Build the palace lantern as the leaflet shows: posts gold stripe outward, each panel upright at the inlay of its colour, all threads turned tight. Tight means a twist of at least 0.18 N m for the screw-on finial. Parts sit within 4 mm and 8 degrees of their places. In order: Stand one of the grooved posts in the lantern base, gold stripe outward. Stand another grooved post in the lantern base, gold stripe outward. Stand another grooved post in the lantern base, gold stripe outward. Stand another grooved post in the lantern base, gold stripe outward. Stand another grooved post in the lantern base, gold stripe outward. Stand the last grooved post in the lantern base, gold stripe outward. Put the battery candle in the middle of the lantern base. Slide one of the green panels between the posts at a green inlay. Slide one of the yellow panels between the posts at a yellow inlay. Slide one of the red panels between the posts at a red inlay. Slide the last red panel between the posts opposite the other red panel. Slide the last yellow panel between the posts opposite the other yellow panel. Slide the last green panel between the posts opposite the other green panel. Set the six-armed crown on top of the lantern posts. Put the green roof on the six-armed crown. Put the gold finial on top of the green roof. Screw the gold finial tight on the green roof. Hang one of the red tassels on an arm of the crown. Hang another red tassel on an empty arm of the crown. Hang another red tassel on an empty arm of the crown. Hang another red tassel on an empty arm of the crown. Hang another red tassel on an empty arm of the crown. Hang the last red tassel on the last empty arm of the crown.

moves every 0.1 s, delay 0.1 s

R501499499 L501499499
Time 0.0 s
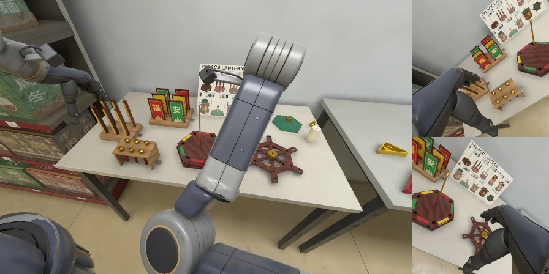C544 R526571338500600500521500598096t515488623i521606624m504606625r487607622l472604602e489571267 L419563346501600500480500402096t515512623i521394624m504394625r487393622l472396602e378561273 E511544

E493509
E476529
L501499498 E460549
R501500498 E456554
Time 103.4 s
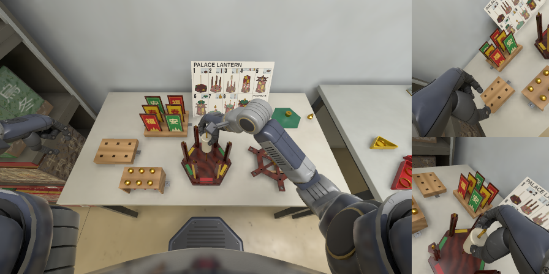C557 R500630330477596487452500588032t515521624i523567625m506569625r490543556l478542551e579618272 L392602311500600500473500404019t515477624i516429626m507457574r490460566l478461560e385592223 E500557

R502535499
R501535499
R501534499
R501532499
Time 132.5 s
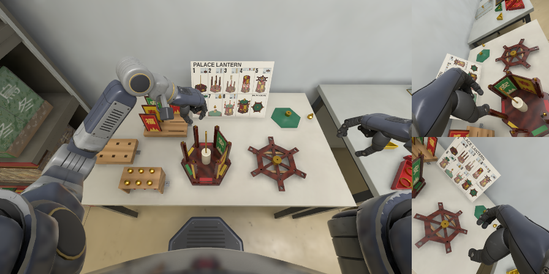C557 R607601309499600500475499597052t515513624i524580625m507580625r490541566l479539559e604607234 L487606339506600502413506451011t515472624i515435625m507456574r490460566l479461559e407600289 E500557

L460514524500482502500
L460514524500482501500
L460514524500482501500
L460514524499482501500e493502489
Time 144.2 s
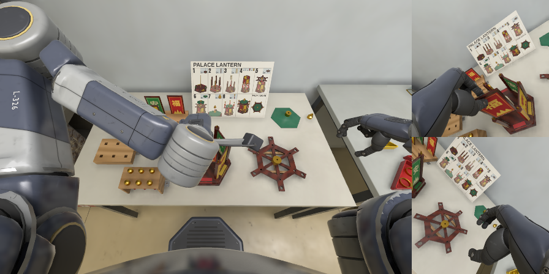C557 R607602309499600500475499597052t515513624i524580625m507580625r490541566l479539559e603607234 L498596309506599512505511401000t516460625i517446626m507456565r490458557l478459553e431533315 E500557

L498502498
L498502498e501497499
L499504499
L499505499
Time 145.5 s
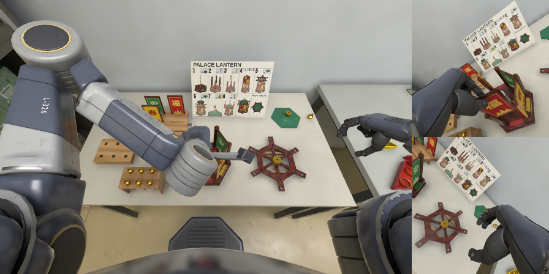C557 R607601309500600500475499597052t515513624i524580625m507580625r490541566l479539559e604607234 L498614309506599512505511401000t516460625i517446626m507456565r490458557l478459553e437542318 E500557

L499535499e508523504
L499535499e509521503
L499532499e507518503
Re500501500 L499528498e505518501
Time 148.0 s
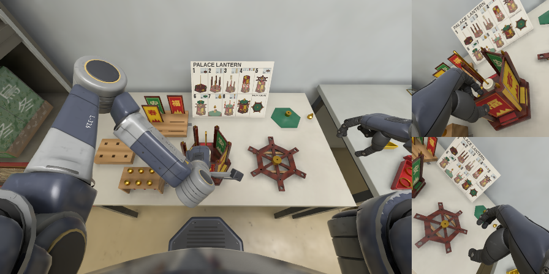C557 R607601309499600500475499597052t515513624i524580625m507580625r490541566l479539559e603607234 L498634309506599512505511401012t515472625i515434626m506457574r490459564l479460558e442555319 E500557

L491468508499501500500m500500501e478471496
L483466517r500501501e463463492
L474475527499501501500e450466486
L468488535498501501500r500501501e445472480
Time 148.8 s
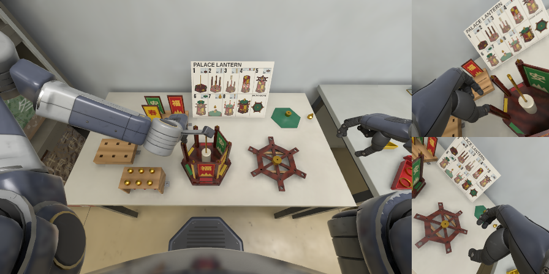C557 R607601309500600500475499597052t515513624i524580625m507580625r490541566l479539559e604607234 L475622337504600507502507400012t515472625i515434626m506457574r490460566l478461559e408534306 E500557

L470503542499501500500e481493484
L474503544499501501500e490496491
L478503546499500501500e498498498
L482503548499500500500e504501503
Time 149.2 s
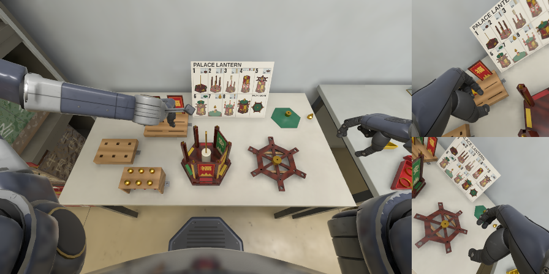C557 R607601309500600500475499597052t515513624i524580625m507580625r490541566l479539559e604607234 L466624355503600505501505400012t515472625i515434626m506457574r490460566l478461559e402532301 E500557

L488503549499501500500e509504508
L492503550499501501500e513507512
L494503551499501501500e518511516
L496504550499501501500e519516517
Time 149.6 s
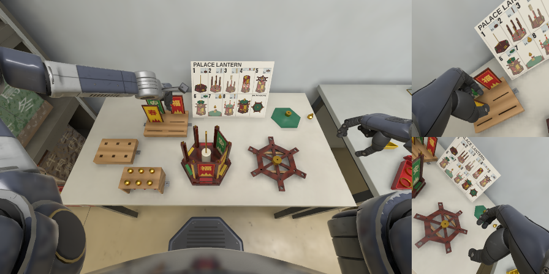C557 R607601309500600500475499597052t515513624i524580625m507580625r490541566l479539559e604607234 L462625378502600503500503400012t515472625i515434626m506457574r490460566l478461559e408534306 E500557

L497506550499501501500e521523518
L497510549499501501500
L497519544499501501500
L498529535
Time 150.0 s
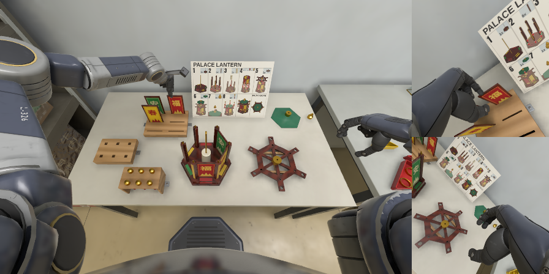C557 R607601309500600500475499597052t515513624i524580625m507580625r490541566l479539559e604607234 L460630400501600500498500400012t515472625i515434626m506457574r490460566l478461559e417548313 E500557

L499533519500500501500
L499531505e515524505
L500523498
L500515497
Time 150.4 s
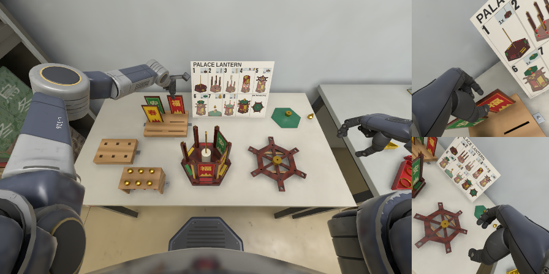C557 R607601308500600500475499597052t515513624i524580625m507580625r490541566l479539559e604607234 L460644405500600500498500400012t515472625i515434626m506457574r490460566l478461559e424559316 E500557

L500508498
hold
hold
hold
hold
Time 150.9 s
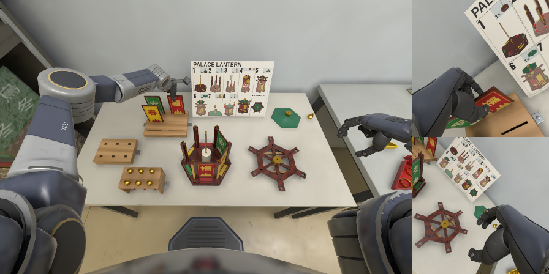C557 R607601308500600500475499597052t515513624i524580625m507580625r490541566l479539559e604607234 L460645405500600500498500400012t515472625i515434626m506457574r490460566l478461559e424560316 E500557

hold
Lt500494500i501507500
hold
Lt500494500i501508500
Lt500495500i501507500
Lt500495500i501507500
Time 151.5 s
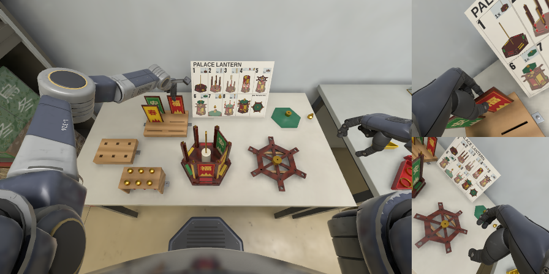C557 R607601308500600500475499597052t515513624i524580625m507580625r490541566l479539559e604607234 L460645405500600500498500400002t515466625i516442626m506457574r490460566l478461559e424560316 E500557

Lt500495500i501507499
L499493499t500494500
L499481499t500497499i500504499
L502470494t500493497i501508497m500500498r500500498l501500499
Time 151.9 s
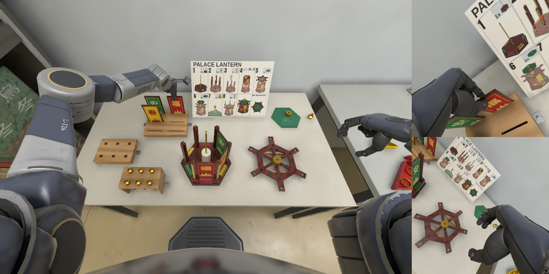C557 R607601308500600500475499597052t515513624i524580625m507580625r490541566l479539559e604607234 L460643405500600500498500400000t515462625i517446626m506457574r490460566l478461559e423558316 E500557

L508464486t501492497i502510497m500500497r500500497l501499497e492468497
L515463477t501490497i502510497m500500497
L521464468501499500500m500500497r500500497l501500497
L524467463502499500500t501491497m500500497r500500497l500500498
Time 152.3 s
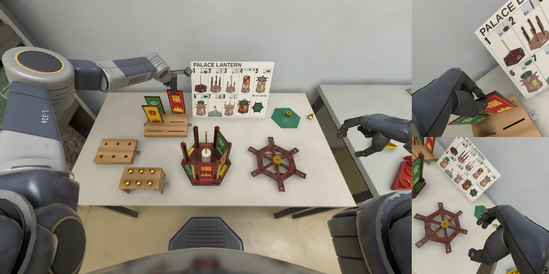C557 R607602308499600500475499597052t515513624i524580625m507580625r490541566l479539559e603607234 L465628398500600501498501400000t515462625i517448626m506457571r490460563l479460556e419543313 E500557

L525468462501499500500m500500497l500500498
L526468462500499500500m500500497r500500497l500499498e498476492
L526468463501499500500
L526468462501499499500m500500497r500499498l500499498e499484493
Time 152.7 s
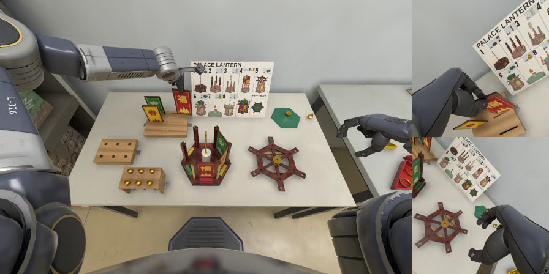C557 R607601309499600500475499597052t515513624i524580625m507580625r490541566l479539559e604607234 L477614382500600504500504400000t515462625i517448626m506456568r490460560l479460554e418530310 E500557

L526468462e495496496
L526468462501499500500e498502500
L526469462t502490497m500499499r500499499e502505503
L527470462501499500500e504507505
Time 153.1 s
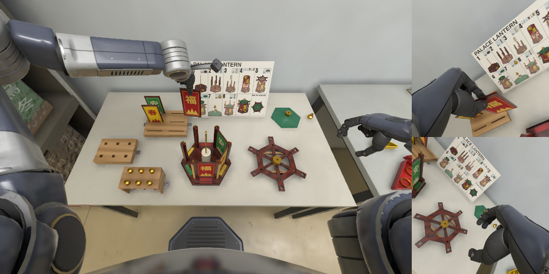C557 R607601309499600500475499597052t515513624i524580625m507580625r490541566l479539559e604607234 L488600365500600506501506400000t515462625i517448626m506456565r490459558l478459552e417528309 E500557

L527471462501499500500e510509508
L523481468e512510509
L515499478500499500500
L507511488
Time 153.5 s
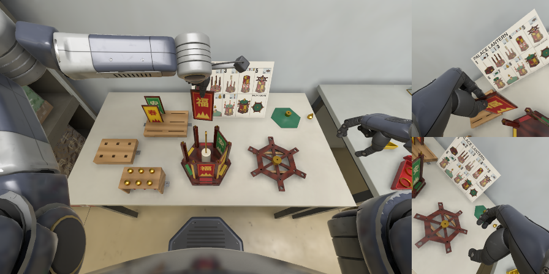C557 R607601309499600500475499597052t515513624i524580625m507580625r490541566l479539559e603607234 L499590351500600508503508400000t515462625i517448626m506455565r490459558l478459552e421532312 E500557

L502514495
R498499499 L499511498
hold
L499500499
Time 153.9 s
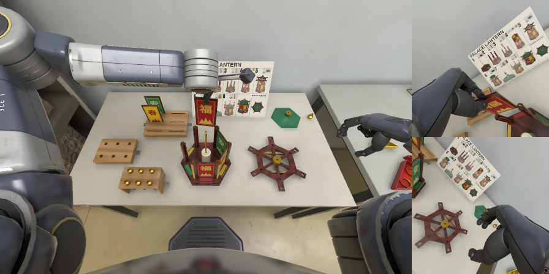C557 R607601309500600500475499597052t515513624i524580625m507580625r490541566l479539559e603607234 L500596349500600507503507400000t515462625i517448626m506455565r490459558l478459552e422534313 E500557

hold
hold
L499500499500498500500
L499500499499495499500
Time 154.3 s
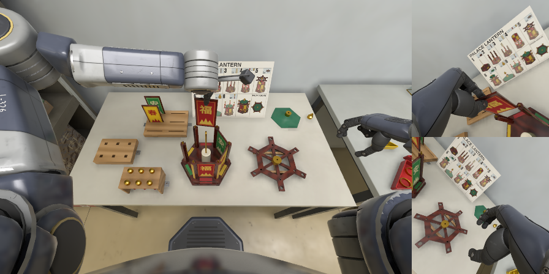C557 R607601309499600500475499597052t515513624i524580625m507580625r490541566l479539559e603607234 L500596349500600507504507400000t515462625i517448626m506455565r490459558l478459552e423534313 E500557

L499500500498493499500
L500499499499493500500
L500499499499495500500
L499500499499497500500t503490497i500508497r500499500
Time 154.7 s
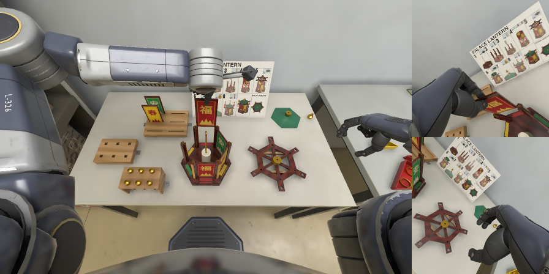C557 R607601309499600500475499597052t515513624i524580625m507580625r490541566l479539559e603607234 L500596349500600505513505401000t515462625i517448626m506455565r490459558l478459552e426535314 E500557

hold
hold
hold
L498499499501503499500
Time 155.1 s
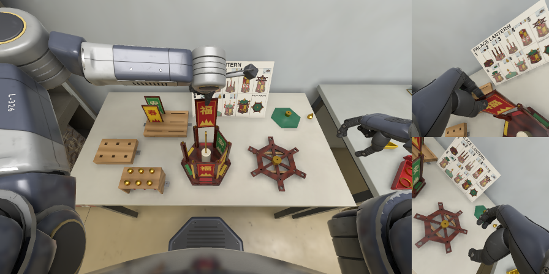C557 R607601309500600500475499597052t515513624i524580625m507580625r490541566l479539559e603607234 L500596349500600505515504401000t516462625i516448626m506455565r490458558l478459552e426535314 E500557

L498499498502506499500
L498500498502505499500
L498500499501503499500e496497498
Le499498499
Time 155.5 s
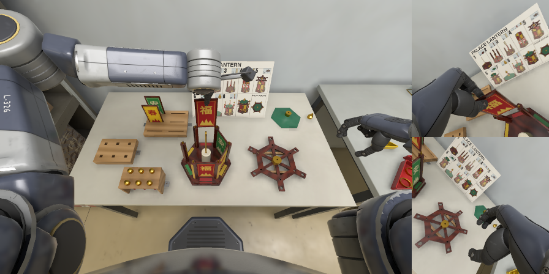C557 R607601309500600500475499597052t515513624i524580625m507580625r490541566l479539559e603607234 L500596349502600507508506401000t516462625i516448626m506455565r490458558l478459552e423535313 E500557

hold
hold
hold
L498499498500502500500
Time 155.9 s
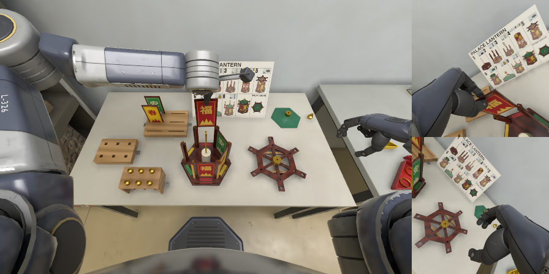C557 R607602309499600500475499597052t515513624i524580625m507580625r490541566l479539559e603607234 L500596349502600507508506401000t516462625i516448626m506455565r490458558l478459552e423535313 E500557

L497499497500503500500
L498499498500503500500
L498499499
hold
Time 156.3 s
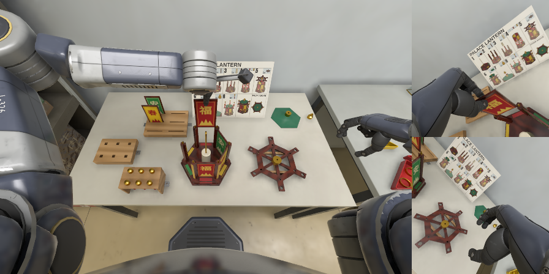C557 R607601309500600500475499597052t515513624i524580625m507580625r490541566l479539559e603607234 L500596349502600506504506400000t516462625i516448626m506455565r490458558l478459552e421535313 E500557

L499500498
hold
hold
L499500499
hold
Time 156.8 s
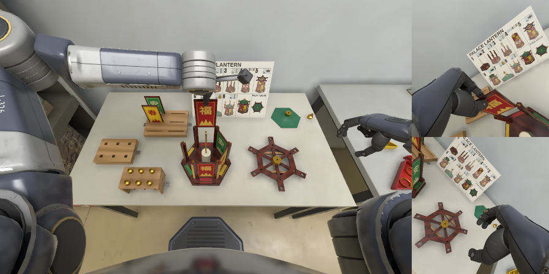C557 R607602309499600500475499597052t515513624i524580625m507580625r490541566l479539559e603607234 L499596349502600506504506400000t516462625i516448626m506455565r490458558l478459552e421535313 E500557

L499501500
L499503499
L499504499
L499505499
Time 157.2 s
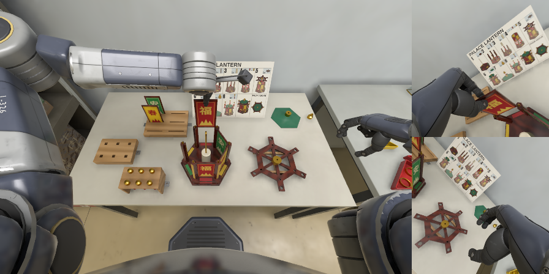C557 R607602309499600500475499597052t515513624i524580625m507580625r490541566l479539559e603607234 L499597349502600506504506400000t516462625i516448626m506455565r490458558l478459552e422536313 E500557

hold
hold
hold
hold
L499511498
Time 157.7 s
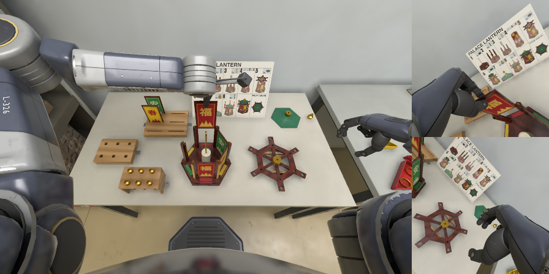C557 R607602309499600500475499597052t515513624i524580625m507580625r490541566l479539559e603607234 L499599349502600506504506400000t516462625i516448626m506455565r490458558l478459552e422536313 E500557

L499524499e503509503
L499531499
L499533499t501490497
L500535499
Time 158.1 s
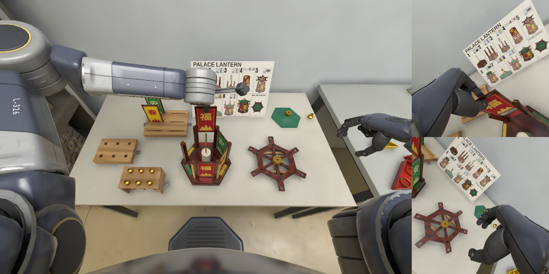C557 R607601309500600500475499597052t515513624i524580625m507580625r490541566l479539559e604607234 L499609349502600506504506400000t516462625i516448626m506455565r490458558l478459552e423542315 E500557

L499536499e507519505
L499536499e508518504
L499535498e506520503
L500532498e505521503
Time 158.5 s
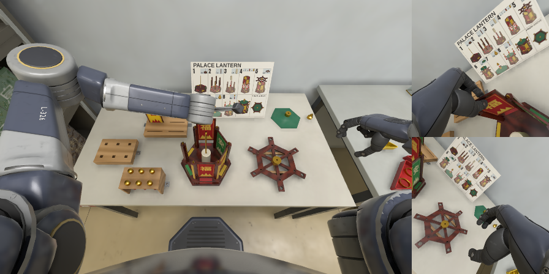C557 R607602309499600500475499597052t515513624i524580625m507580625r490541566l479539559e603607234 L500626349501600506504506400000t515461624i516447626m506455565r490458558l478459552e426551317 E500557

L499527499e506516502
Re501501501 L499520499e504512501
L499512499
L499504499
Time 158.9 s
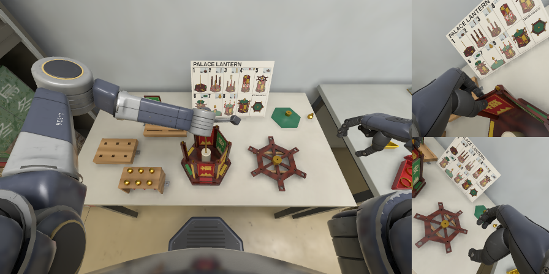C557 R607601309500600500475499597052t515513624i524580625m507580625r490541566l479539559e604607234 L500636349501600506504506400000t515461624i516447626m506455565r490458558l478459552e427557317 E500557

hold
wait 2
Lt501495499i501505499
L499500499t500501500i500501500
Lt500502500i500499500
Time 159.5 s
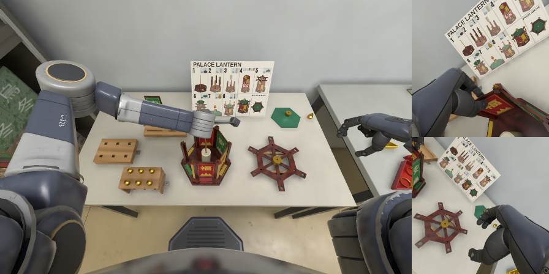C557 R607601309499600500475499597052t515513624i524580625m507580625r490541566l479539559e603607234 L500637349502600507504506400000t515462625i516446626m506455565r490458558l478459552e427557317 E500557

Lt500503500i500498500
Lt500503500i499496500
Lt500507499i499490499m500500502r500500502l500500502
Lt500508500i499489500m500499504r500500503
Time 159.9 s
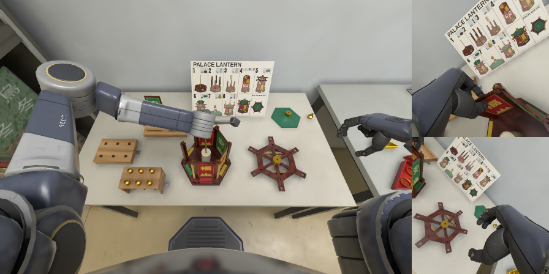C557 R607601309499600500475499597052t515513624i524580625m507580625r490541566l479539559e604607234 L500637349502600506504506400005t515468624i516441625m506455566r490458559l478459553e427557317 E500557

Lt500506500i499491500m500501506r500500504l501503503
Li499496500m500501505r499499503l501502503
Lm500500502r500502504l501501503
Lm500500502r500502504l500500502
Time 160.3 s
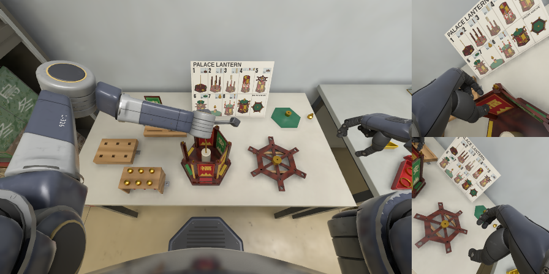C557 R607601309500600500475499597052t515513624i524580625m507580625r490541566l479539559e604607234 L500637349502600506504506400012t515472625i515435625m506456571r490458563l479461556e427557317 E500557

Lm500500502l500500502
L499493499m500501503l500500502
L499482499m500500502r500500501
L494472502
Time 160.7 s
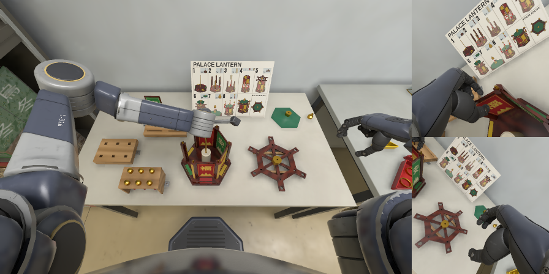C557 R607601309499600500475499597052t515513624i524580625m507580625r490541566l479539559e604607234 L500634349502600506504506400012t515472625i515434625m506457574r490460566l479461559e427555317 E500557

L485465507500501501500e483477494
L474469514499501501500e474475490
L464482520498501500500e468483486
L457494524499501500500e467491484
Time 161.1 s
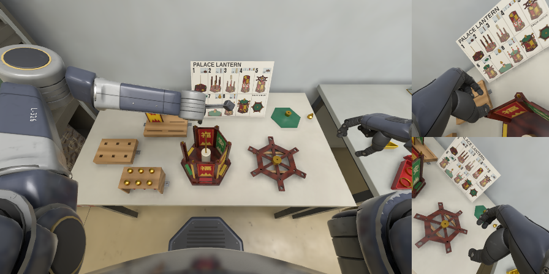C557 R607601309499600500475499597052t515513624i524580625m507580625r490541566l479539559e603607234 L490622355501600505503505400012t515472625i515434625m506456574r490460566l479461559e416546313 E500557

L455500525499501500500e468497483
L455503525499501500500e471499483
L455504525499501500500e476499484
L456504525e479500485
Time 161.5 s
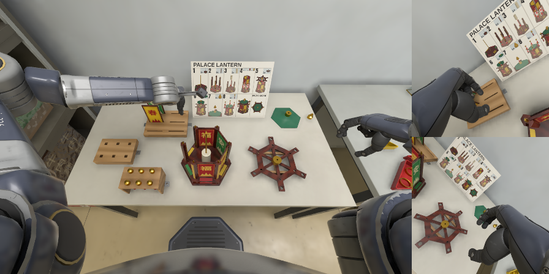C557 R607601309500600500475499597052t515513624i524580625m507580625r490541566l479539559e604607234 L470623367501600503501503400012t515472625i515434625m506456574r490460566l479461559e403545306 E500557

L456504525500501500500e483501487
L456504525499501500500e486502489
L455504525e489503491
L456507524499501500500
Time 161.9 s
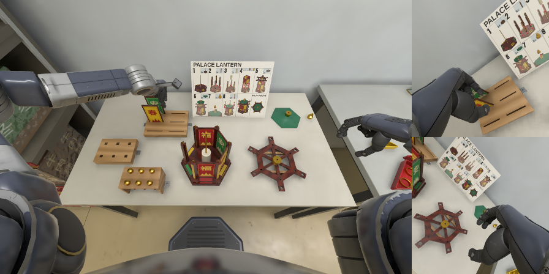C557 R607601309500600500475499597052t515513624i524580625m507580625r490541566l479539559e604607234 L451625379501600502500502400012t515472625i515434625m506456574r490460566l479461559e397546300 E500557

L457510524
L461516522499501501500
L467525518
L478530512500501500500e504521504
